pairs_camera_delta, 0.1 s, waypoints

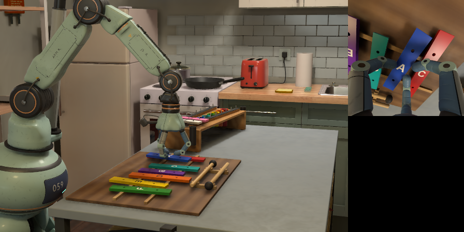R -14 135 1698, -2 99 14, 45 -11 89, 32, tips 0 -30 133, 18 11 130, -17 11 131. Base. Camera 483, -1 -98 -19

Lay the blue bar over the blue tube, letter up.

position x=-2 y=-6 z=+4 rotation rx=+0.0 ry=+5.2 rz=+1.0 grip=-15 thumb thumb_x=+0 thumb_y=+4 thumb_z=-2 index index_x=-3 index_y=-3 index_z=-1 middle middle_x=+2 middle_y=-3 middle_z=-1 | base forward=+0 left=-1 turn_left=+0.0
